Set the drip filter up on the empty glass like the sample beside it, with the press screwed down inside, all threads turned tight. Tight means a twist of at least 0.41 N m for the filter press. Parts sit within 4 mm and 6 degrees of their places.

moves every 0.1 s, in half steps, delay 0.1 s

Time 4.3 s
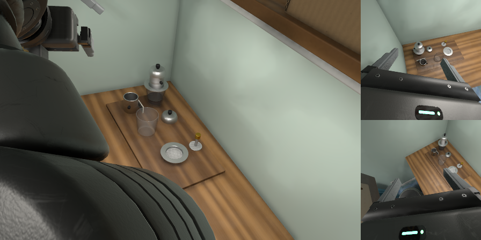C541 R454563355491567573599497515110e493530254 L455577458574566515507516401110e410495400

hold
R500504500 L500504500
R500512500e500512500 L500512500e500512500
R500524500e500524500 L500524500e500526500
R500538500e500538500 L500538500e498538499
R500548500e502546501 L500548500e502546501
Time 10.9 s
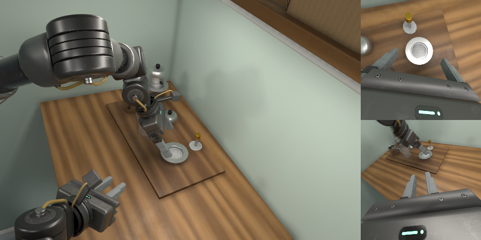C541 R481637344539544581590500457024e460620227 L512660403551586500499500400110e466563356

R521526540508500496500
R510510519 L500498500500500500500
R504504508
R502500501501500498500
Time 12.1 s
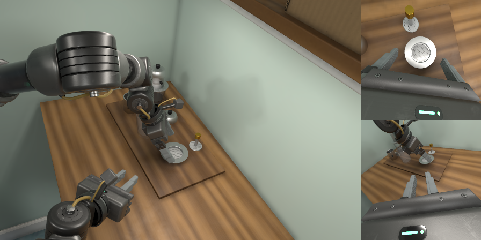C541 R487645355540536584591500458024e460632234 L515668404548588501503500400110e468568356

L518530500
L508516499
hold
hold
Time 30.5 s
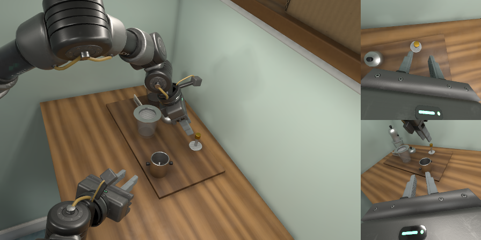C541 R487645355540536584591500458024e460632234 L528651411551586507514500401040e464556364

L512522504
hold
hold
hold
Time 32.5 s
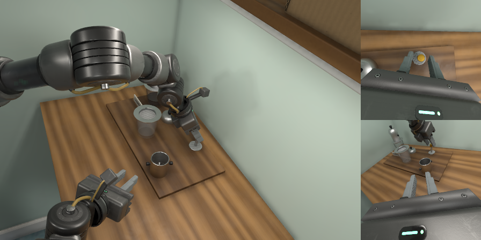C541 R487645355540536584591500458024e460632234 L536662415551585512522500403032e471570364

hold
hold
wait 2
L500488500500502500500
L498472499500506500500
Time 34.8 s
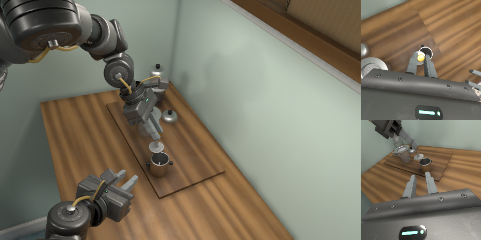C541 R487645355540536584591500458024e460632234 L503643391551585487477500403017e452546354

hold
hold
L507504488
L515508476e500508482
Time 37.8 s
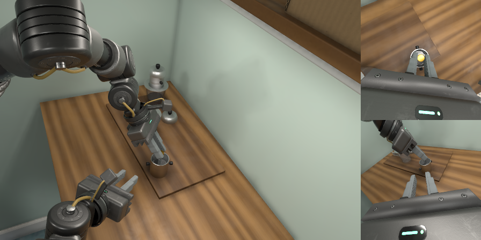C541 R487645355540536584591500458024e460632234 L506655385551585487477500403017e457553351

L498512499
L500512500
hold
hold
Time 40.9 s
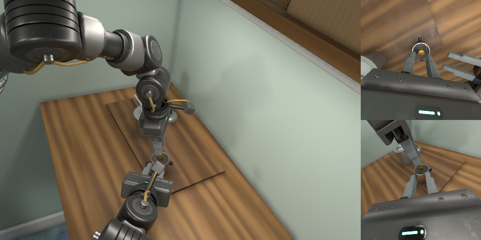C541 R503651369516536592598500483024e462630249 L505651385512599498483500402028e454550350

L503502500503498518500
L502502501502500510500
L500500500
hold
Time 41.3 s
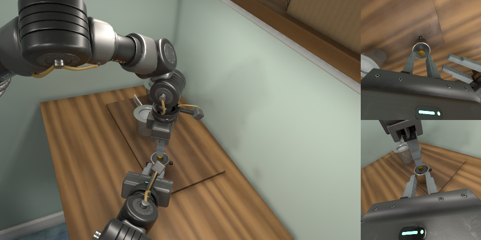C541 R503651369516536592598500483024e462629249 L505652385500600500484500401028e457553352

hold
L498502499498496499500
L500506500498492499500
L501510498499484502500
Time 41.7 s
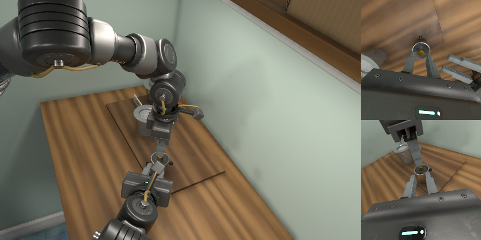C541 R503651369516536592598500483024e462629249 L505652385500600500484500401028e457553352

L501516498499478502500
L500520497500470500500
L498524499500466500500
L498522499500468500500
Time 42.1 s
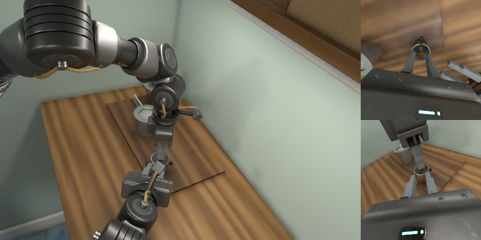C541 R503651369516536592598500483024e462629249 L506654385500600500498500400028e458554353

L500520500500472500500
L500514500500480500500
L500510500500480500496
L500504500500452500500e503504497
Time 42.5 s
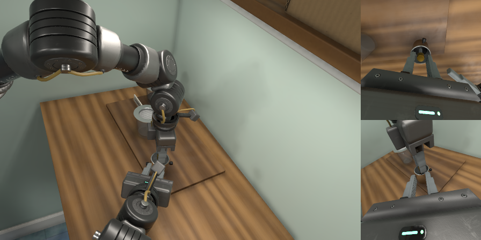C541 R503651369516536592598500482024e462629249 L505658384500600500517500401028e460556353

L500500500500418500500
L500498500501396498500
L500500500501390498500e498500496
L498500499500388500500
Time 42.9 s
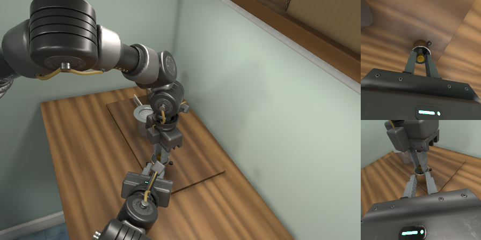C541 R503651369516536592598500483024e462629249 L506659384501600500566500425024e460555354

L500500500500386500500e504508493
L500498500500388500500
L500500500500388500500e500500500
L500500500500388500500e500500500
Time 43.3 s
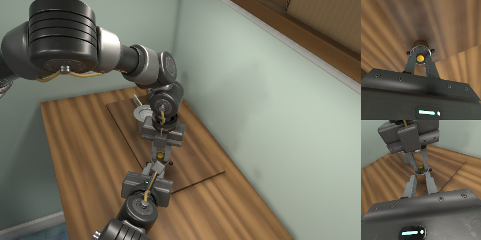C541 R503651369516536592598500483024e462629249 L506659384501600500599499490024e460556353

L498500499500388500500
L498500499500388500500
L500500500500394500484
L499502502500428500500
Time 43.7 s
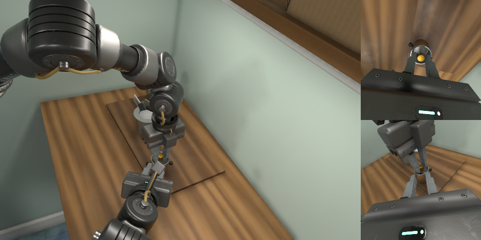C541 R503651369516536592598500483024e462629249 L506659384501600501580499560024e459555354

L499504502500476500500
L500506500500538500500
L500508500500586500500
R500500500 L500510500500614500500
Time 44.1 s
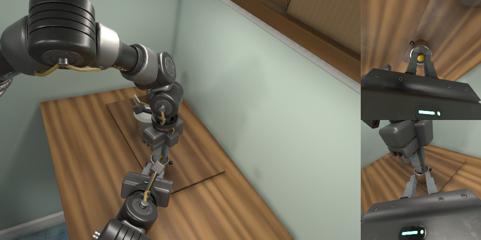C541 R503651369516536592598500483024e462629249 L505659384501600501576499565018e459554355

L500512500500622500500
L502514501500624500500
L502514501500624500500
L502514501500624500500e510524485
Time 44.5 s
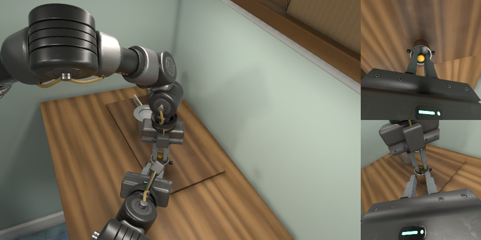C541 R502651368516536592598500483024e462629249 L505659384501600500600499492018e461558351

L503514500500624500500e508524484
L503514500500624500500e508524484
L503514500500622500500e508526484
L503514500500624500500e510526485
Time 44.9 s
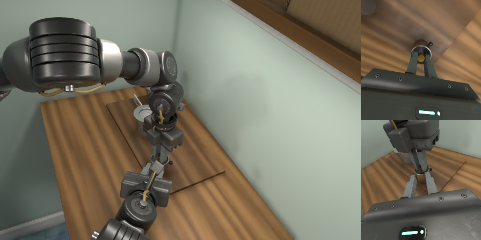C541 R502651368516536592598500483024e462629249 L505659384500600500564499423018e462561348

L503514500500624500500e510528485
L503514500500624500500e510528485
L504514498500624500500e510528488
L504514498500622500500
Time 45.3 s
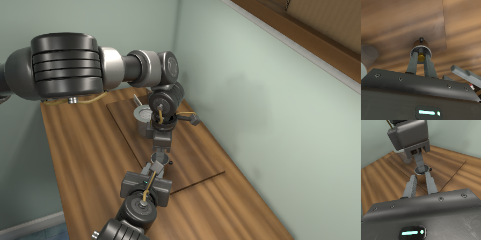C541 R502651368516536592598500483024e462629249 L505659385500600500489500401018e463565346

L504514498500624500500
L503514497499624502500
L503514497499622502500e505514497
L503514497499624502500e503506500
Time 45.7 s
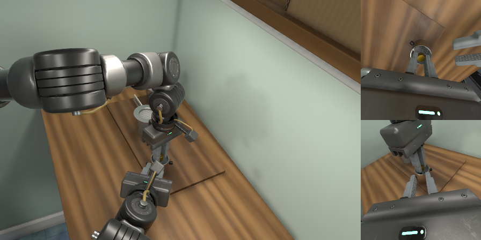C541 R502651369516536592598500483024e462629249 L505659385500600500421500439018e464569343

L503514497497624500500e503508500
L501514496499622502500e502504501
L501514496499622502500e501504498
L501514496499624502500e504512495
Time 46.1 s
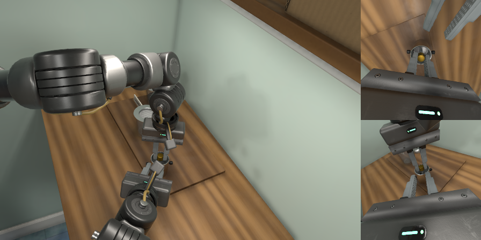C541 R502651369516536592598500483024e462629249 L505659385500600501401500513018e464569343

L500514497499624502500e504508498
L500514497499624502500e504508498
L500514497499624502500e504512495
L500514497499624502500e504512495
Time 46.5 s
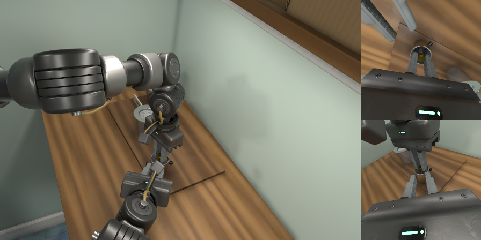C541 R502651368516536592598500482024e462629249 L506659385500600501433500574018e464569343

L500514497500616503500e501506498
L500514497500580503500
hold
L498514499499510502500
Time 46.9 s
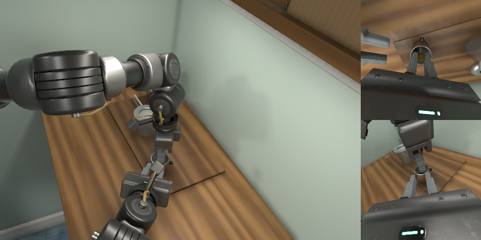C541 R502651368516536592598500482024e462629249 L506659385500600501500499600018e464570343

hold
hold
L498512499499458502510
L498510499499414502506
L498508499499384502500e497484510
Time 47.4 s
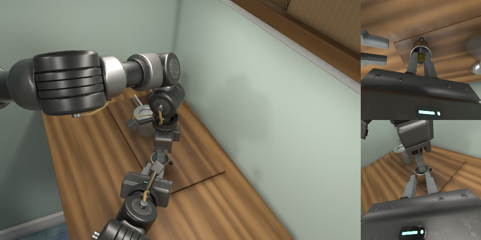C541 R502651368516536592598500483024e462629249 L506659385500600501494499600018e464569343

L498506499499380502500e496480515
L500504497499380502500
L500502497499380502500
L501500498500380500500e495476516
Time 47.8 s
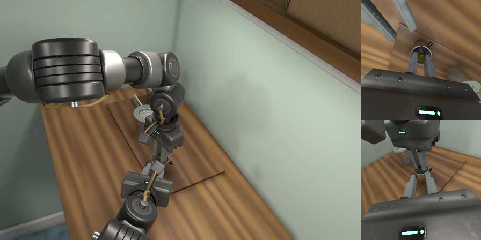C541 R503651369516536592598500483024e462630249 L505659385500600500426499567023e463566345

L498496499500380500500
L497496500500380500500
L498496499500380500500
L500498500500380500500e493478518
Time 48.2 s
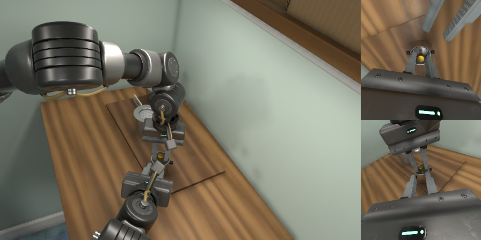C541 R503651369516536592598500483024e462629249 L505659384499600500400499494024e462562348

L501500498500380500500
L500500500500380500500
L500500500500380500500e492478519
L500498500500380500500
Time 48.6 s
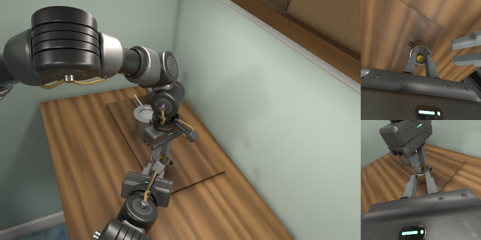C541 R503651369516536592598500483024e462629249 L505659384500600499435499424024e461558351

L500500500500380500500e496492505
L500500500502380501500
L500500500502382501500e501504493
L500498500500382500500
